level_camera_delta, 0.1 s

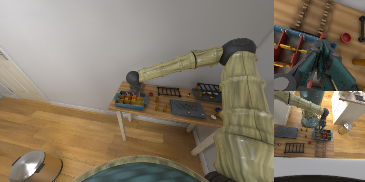R 6 491 593, 12 83 54, 98 -1 -20, 3. Camera 642, 0 65 76, 100 0 0

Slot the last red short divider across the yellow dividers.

R500517500500500500497
